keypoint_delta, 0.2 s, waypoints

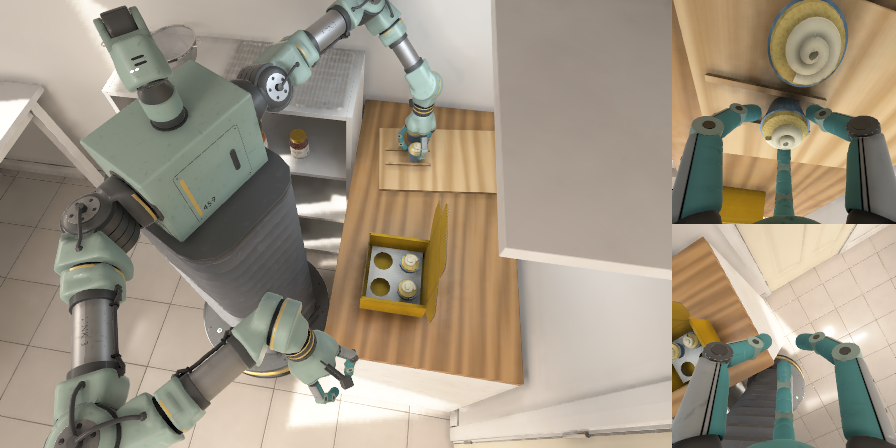R -18 831 123, 37 91 -21, -88 27 -39, 33, tips 0 -25 147, 21 12 147, -22 12 147. L 241 1044 861, 2 99 -14, 77 7 64, 58, tips 0 37 147, 32 -19 147, -32 -19 146. Base. Camera 1099, -2 87 49, 100 2 0

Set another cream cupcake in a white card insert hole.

R500500500504499502497501498t500500500i500500500m500500500 L500500500493500494508501506t500494500i496503500m504502500 B500500500
